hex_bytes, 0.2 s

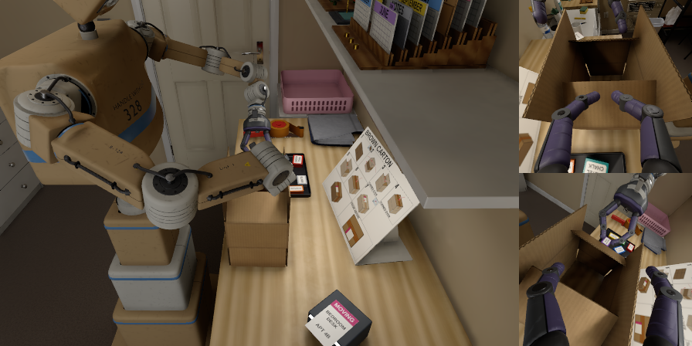R 1 562 772, -11 53 84, 87 -35 34, 125, tips 0 -71 146, 0 71 146. L -19 606 898, 0 63 -77, -100 1 1, 16, tips 0 17 146, 0 -16 147. Base. Camera 872, -1 60 80, 100 2 0

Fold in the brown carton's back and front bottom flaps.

8868AF8E18E87E655601680080080080080080085077575582C85385FDDB800800800800800800800800800
